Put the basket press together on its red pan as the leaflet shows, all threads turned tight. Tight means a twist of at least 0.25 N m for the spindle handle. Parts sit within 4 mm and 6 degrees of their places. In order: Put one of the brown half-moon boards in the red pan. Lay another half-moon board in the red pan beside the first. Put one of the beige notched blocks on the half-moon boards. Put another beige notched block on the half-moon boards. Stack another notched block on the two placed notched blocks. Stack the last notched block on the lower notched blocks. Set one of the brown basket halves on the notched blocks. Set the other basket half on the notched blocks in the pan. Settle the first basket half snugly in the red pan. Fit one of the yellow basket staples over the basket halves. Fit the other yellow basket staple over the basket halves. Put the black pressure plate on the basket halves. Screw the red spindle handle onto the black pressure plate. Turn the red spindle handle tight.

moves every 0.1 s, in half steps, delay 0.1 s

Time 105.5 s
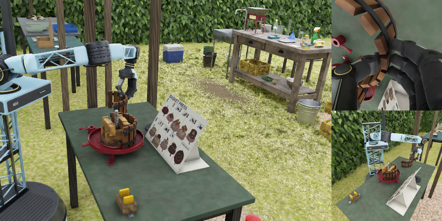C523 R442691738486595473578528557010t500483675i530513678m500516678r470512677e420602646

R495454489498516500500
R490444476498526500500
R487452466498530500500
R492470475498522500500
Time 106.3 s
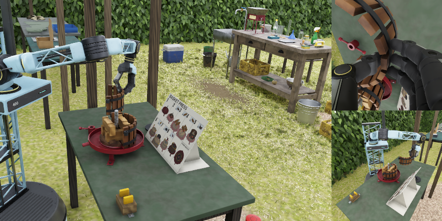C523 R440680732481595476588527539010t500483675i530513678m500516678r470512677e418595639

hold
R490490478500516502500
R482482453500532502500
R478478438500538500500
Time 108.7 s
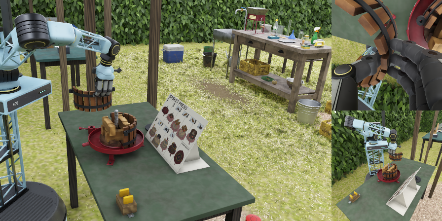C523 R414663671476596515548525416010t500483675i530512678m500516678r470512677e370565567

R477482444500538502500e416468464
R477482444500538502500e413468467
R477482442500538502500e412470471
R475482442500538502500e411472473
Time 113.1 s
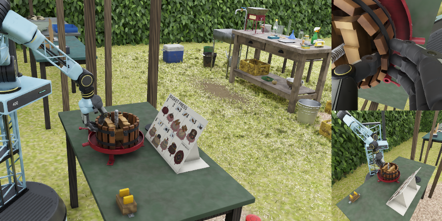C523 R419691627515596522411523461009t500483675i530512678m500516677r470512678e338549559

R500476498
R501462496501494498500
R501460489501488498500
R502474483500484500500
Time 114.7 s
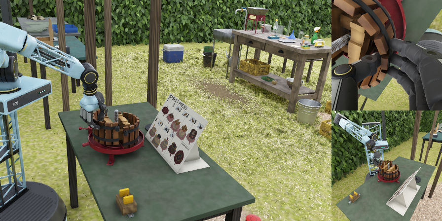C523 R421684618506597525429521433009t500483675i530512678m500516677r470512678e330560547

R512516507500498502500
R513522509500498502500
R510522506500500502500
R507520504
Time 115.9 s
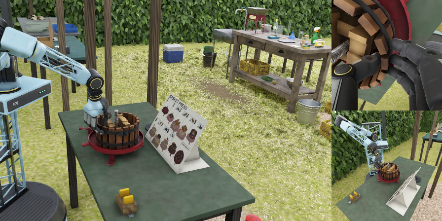C523 R425691620504597524429520432009t500483675i530512678m500515677r470512678e339565547

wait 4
Rm500487495r500487494
hold
Rt500521490m500488495
R500500500500500500500t500510496i500495498m500494498r500494498
Rt500499500i500500501m500499500r500500501
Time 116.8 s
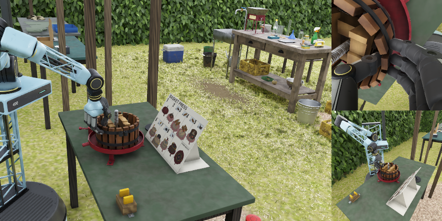C523 R425691620504597524429520432009t500483675i530512678m500516677r470512678e339565547

Ri500501500m500501500r500501500
Ri500501500r500501500
Rt500501499i500501499m500502499r500502499
Rt500500499i500502500m500502500r500502500
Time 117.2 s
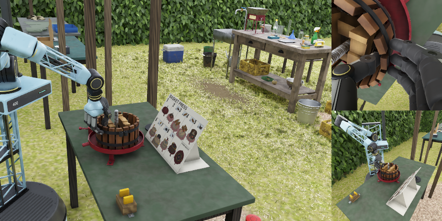C523 R425691620504597524429520432013t500480676i530513678m500517677r470513678e340564547

Rt500497499i500505500m500504500r500504500
Rm500503500
Ri500503500m500501500
Rt500499500i500503500r500503500
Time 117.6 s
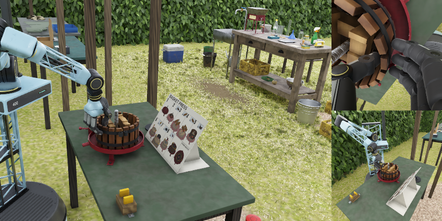C523 R425691620504597524429520432019t500478675i530517678m500520677r470517678e339565547

Rt500500501i500503500m500500501r500504500
R498502500t500500501i500503500m500501501
R498492500500498498500
R498474500498494499500
R498448500497488497500t500499500
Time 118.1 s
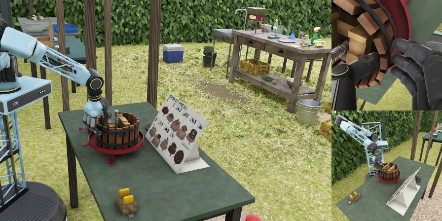C523 R425691620504597524430520432020t500477675i530521678m500520678r470520678e339564547

R500426502495482495500
R502412501492476494500
R505406505492468494500
R513422509492464494500
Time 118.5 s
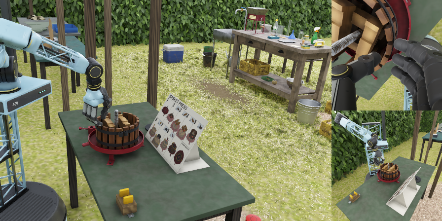C523 R425677620505598521440520423020t500477675i530521678m500520678r470521678e333558549

R518446512492462494500
R525472516492462494500
R525488518491462496500
R527494518491462496500
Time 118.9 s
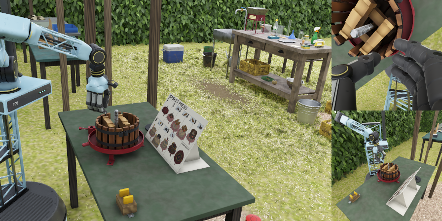C523 R428664622505599516464517408021t500477675i530521678m500520678r470521678e334557550

R528496520491462496500
R525496518493462496500
R527496518491462496500
R527496518491462496500
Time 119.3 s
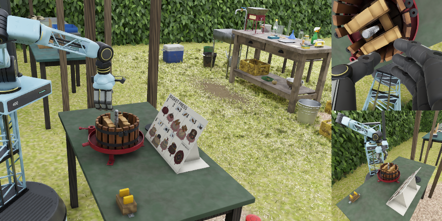C523 R434663626504599511492512401021t500477675i530521678m500520678r470521678e342560552

R528498520491462498500
R527498518492462500500
R527498518492462500500
R527496518492462500500
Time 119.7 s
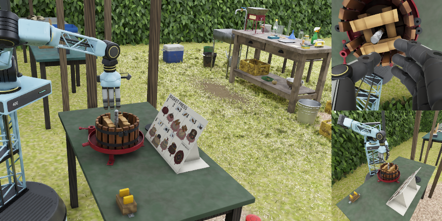C523 R440663630502600506520506402021t500477675i530521678m500520678r470521678e352563554

R525496518492462500500
R527496518492462502500
R527496518492462502500
R527496518493462504500
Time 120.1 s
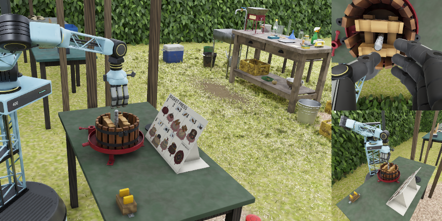C523 R446662633500600501547501412021t500477675i530521678m500520678r470521678e361567558

R525496518495462503500
R527498518495462505500
R527498518493462506500
R527498518493462506500
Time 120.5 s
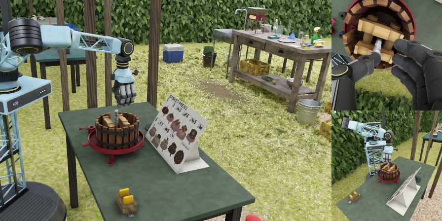C523 R451661637497600497570500429021t500477675i530521678m500520678r470521678e369570562

R527496518496462507500
R527496518496462507500
R527498518496462507500
R525498518496462509500
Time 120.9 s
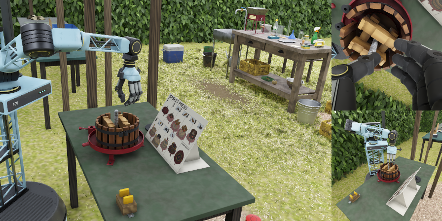C523 R457661641493599492587502451021t500477675i530521678m500520678r470521678e378574567

R525498516496464509500
R527498518496464509500
R528496520497462511500
R527498518497462513500
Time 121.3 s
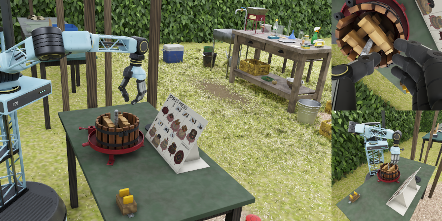C523 R463660644489599487597508477021t500477675i530521678m500520678r470521678e386578574

R527502516497464513500
R524516514499464513500
R520534513499464513500
R515556511499466513500
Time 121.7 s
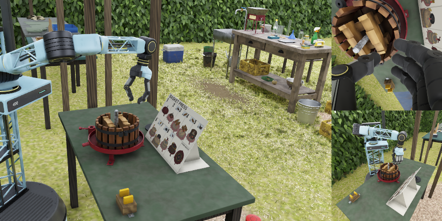C523 R468661648483597483598518504021t500477675i530521678m500520678r470521678e395583581

R510572506501472510500
R505570503500478508500
R502558500501484506500
R500536502501492504500
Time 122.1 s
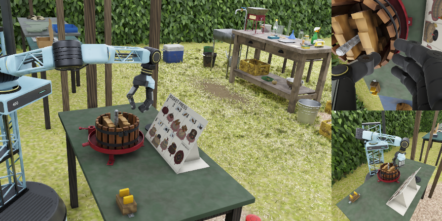C523 R470675649479595479593526525021t500477675i530521678m500520678r470521678e401592585

hold
hold
hold
R500500500
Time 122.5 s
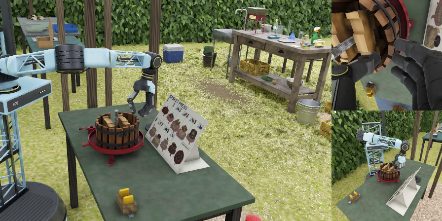C523 R470679649478595478592528528021t500477675i530521678m500520678r470521678e402595586

R500506500t500498500i500503500m500503500r500503500
R498524499t500495500i500506500m500506500r500506500e502520493
R497542497i500505500
R499550496
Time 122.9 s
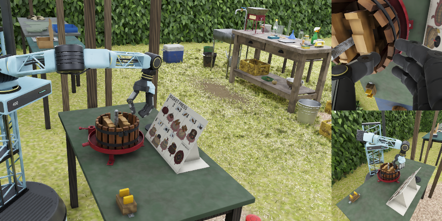C523 R470681649478595479592528528024t500475675i530523678m500523678r470523678e402597585

R498544499
R498530500
R500516498
R500506498
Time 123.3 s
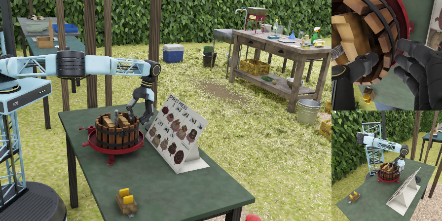C523 R470690649478595478592528528031t500472676i530526678m500526678r470527678e403601584

R500502500500502500500
R500500500
hold
Rt500501500i500497500m500498500r500498500
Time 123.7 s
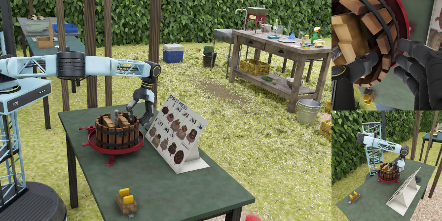C523 R470691649477595479592528527031t500472676i530526678m500526678r470527678e403602584

Rt500504500i500494500m500495500r500495500
hold
Rt500504500i500494500m500495500r500495500
Rt500504500i500494500m500495500r500495500
Rt500504500i500494500m500495500r500495500
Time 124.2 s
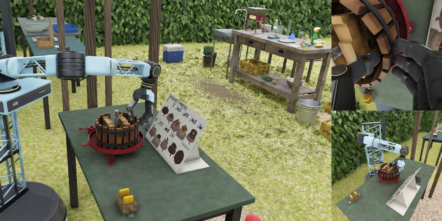C523 R470691649478595479592528527023t500475675i530521678m500522678r470522678e403602584

Rt500504501i500494500m500501500r500495500
Rt500504500i500500499m500502500r500495500
Rt500504500i500501499m500502500r500495500
Rt500505500r500495500
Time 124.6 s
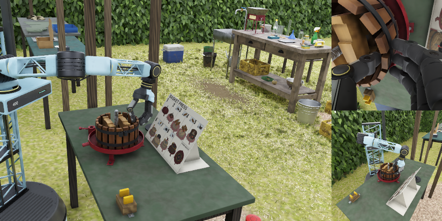C523 R470691649478595479592528527018t500479676i530516679m500521678r470516678e403602584

Rt500505500r500499500
Rt500499500m500499500
Rt500509496i500495498m500494498r500494497
Rt500518491i500490496m500489496r500488495
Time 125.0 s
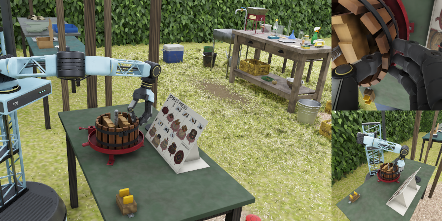C523 R470691649478595479592528527015t500482676i530517678m500521678r470515679e403602584

R500498500t500524488i500487495m500487495r500485494
R500486500t500517492i500491497m500492497r500489496
R498478500500498500500t500515494i500492498m500493498
R493478504500492500500t500517492i500491497m500491497r500489496
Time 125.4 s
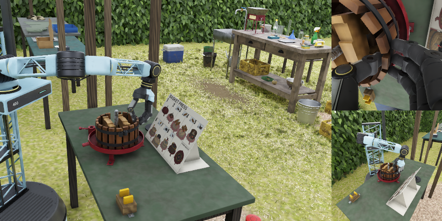C523 R470690649478595479592528528010t500484675i530516677m500518677r470513678e403602584

R489482507500488500500t500520490i500489496m500490496r500488495
R488488509498486500500t500523489i500488496m500489496r500487495
R488490509499486502500
R487494507499488502500r500486495
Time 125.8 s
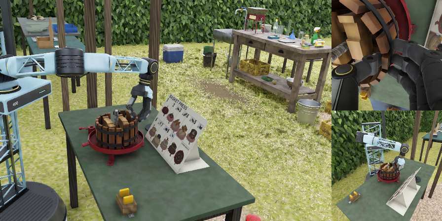C523 R468687650480595477589527535010t500485675i530515677m500518677r470513678e402599584

R491496504500492502500i500487495
R497496503
hold
hold
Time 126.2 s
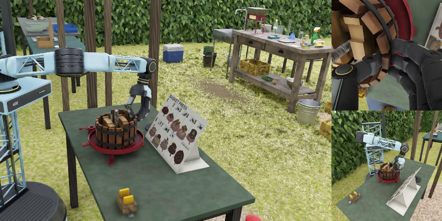C523 R467687651481595476587528540010t500485675i530515677m500518677r470513678e402598584

R498496500498500500500
R500498498
R500506498500500500500
R501512496502498500500
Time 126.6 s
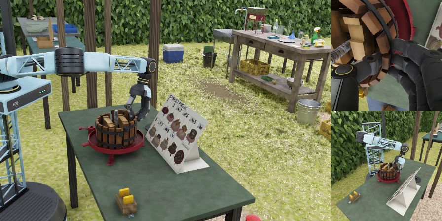C523 R467687651481595475587528540010t500485675i530515677m500518677r470513678e402598584

R499516494504498501500
R497514495
R495508497
R498502499
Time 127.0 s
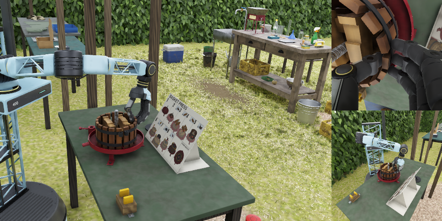C523 R466691650481596478587527541010t500485675i530515677m500518677r470513678e402600582

hold
R500498498500500500500
hold
hold
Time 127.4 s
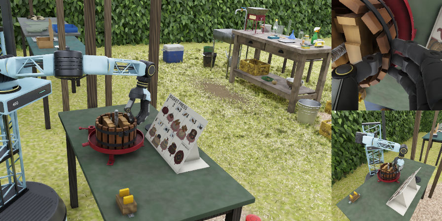C523 R466691650482596478587526541010t500485675i530515677m500518677r470513678e401600582

R498500500500500500500t500516493i500491497m500492498r500490496
Rt500505498i500497499m500498499r500497499
Rt500499500i500501500m500501500r500501500
R500500500
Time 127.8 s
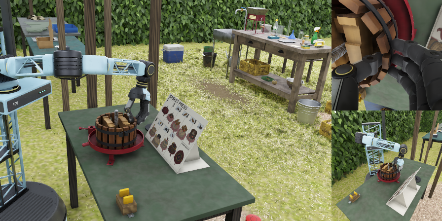C523 R466691650483596478587526542011t500484675i530516678m500519677r470513678e401600581

Rt500499500i500501500m500501500r500501500
Ri500501500m500501500
Rt500497500i500504500m500504500r500503500
Ri500504500r500504500
Rt500497500i500503500m500502500
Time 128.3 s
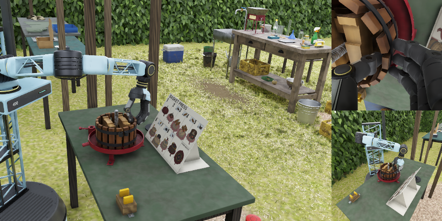C523 R466691650482596478587526541017t500481676i530519678m500521678r470516678e401600581

Rt500497500i500501500r500504500
hold
Rt500498500m500499500
R500496500m500498500
R500488500t500499500
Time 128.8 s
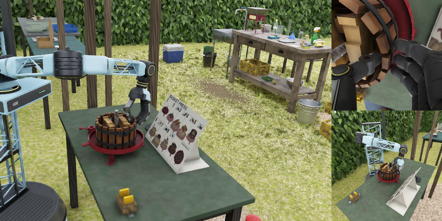C523 R466691650482596478587526541021t500478676i530521678m500523678r470520678e401600581

R500476500
R500458500
R500442500
R498430500e490468501
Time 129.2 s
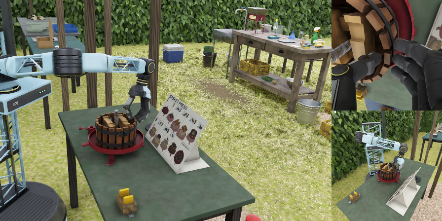C523 R466686650482596478587526541020t500477676i530521678m500521677r470521678e401598582

R498428499e490468502
R500438498e493474504
R500452500
R500476500
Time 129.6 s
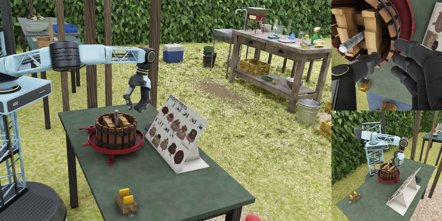C523 R466672650482596478587526541020t500477676i530521678m500521677r470521678e398591582

R500492500
hold
R500500500
Rt500499501i500502501m500501501r500502500
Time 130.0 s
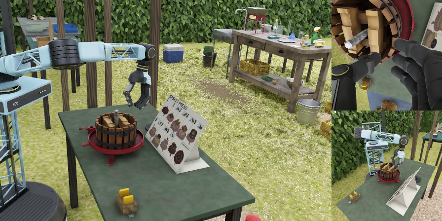C523 R466669650482596478587526541020t500477676i530521678m500521677r470521678e398589582

Rt500488504i500519505m500512504r500517504
Rt500465508i500555504m500535507r500551504
Rt500448504i500584489m500553503r500580492
Rt500443497i500576480m500552497r500581477
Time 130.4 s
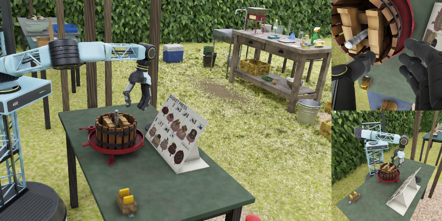C523 R466669650482596478587526541061t500458682i530555685m500543684r470552684e398589582

Rt500461494i500544481m500538493r500555475
Rt500478494i500518488
Rt500487495i500511491r500512491
Rt500492497i500511491
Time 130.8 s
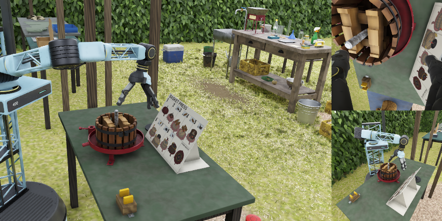C523 R466669650482596478587526541152t500413678i530615664m500589678r470621660e398589582

R500496498500502500500t500498498i500508494m500498500
R500480494502508500500t500504499m500494500
R501466487504516501500t500509500m500491500
R501470471508528500500t500510500m500490500
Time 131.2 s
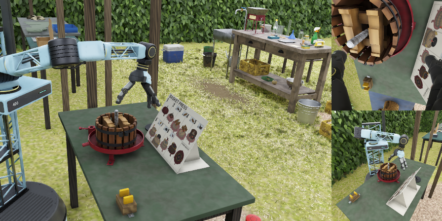C523 R466666649481596479589526538150t500411676i530625657m500585678r470625657e397589582

R503488456510536499500t500510500m500490500
R503504446511538501500t500509500m500490500
R504514445511538501500t500507500m500490500
R504516445510538499500t500506500m500489500
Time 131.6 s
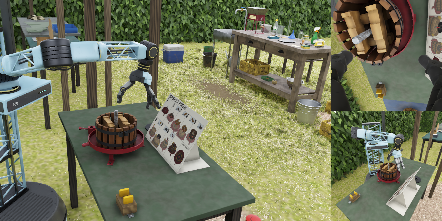C523 R466664640477597491596524516126t500423676i530625657m500572678r470625657e392588575

R502516444510538498500t500506500m500489500
R502518444509538496500t500507499m500489499
R502518444509536496500t500508499m500489500
R502516444509536496500t500508499m500489500
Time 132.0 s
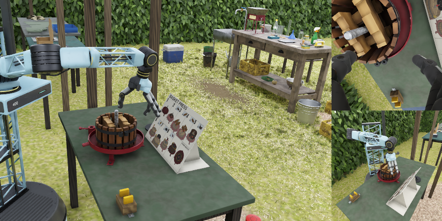C523 R467668629479598504597522490105t500430676i530625657m500559678r470625657e385592565

R502516442511538495500t500508500m500489500
R502518442511538493500t500509500m500488500
R502518444509538494500t500510500m500488500
R502516444507538494500t500510500m500495500
